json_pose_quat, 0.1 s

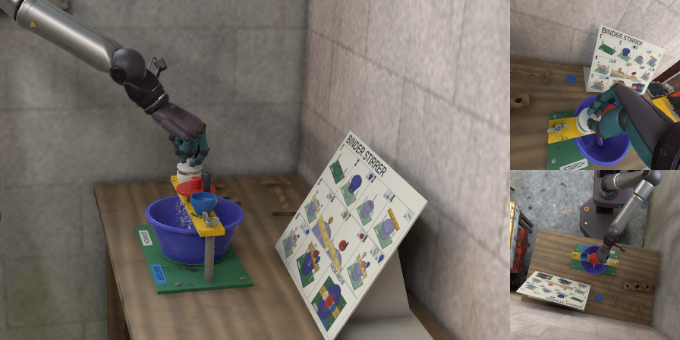R 551 0 192, 16 19 -97, 76 -64 0, 6, tips 15 35 124, 24 54 125, 6 57 125, -10 43 56, -22 42 51. Base. Camera -10 -1604 746, 39 87 -32, 92 -39 4
{"arm": {"position": [0.551, 0.000, 0.192], "rotation": [0.054, -0.900, -0.418, -0.113], "gripper": 0.006, "thumb": [0.015, 0.035, 0.124], "index": [0.024, 0.054, 0.125], "middle": [0.006, 0.057, 0.125], "ring": [-0.010, 0.043, 0.056], "little": [-0.022, 0.042, 0.051]}, "base": [0.000, 0.000, 0.000]}

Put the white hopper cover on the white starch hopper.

{"arm": {"position": [0.550, 0.002, 0.190], "rotation": [0.038, -0.899, -0.420, -0.115], "gripper": 0.000, "thumb": [0.016, 0.044, 0.121], "index": [0.023, 0.050, 0.123], "middle": [0.006, 0.053, 0.123], "little": [-0.021, 0.042, 0.051]}}
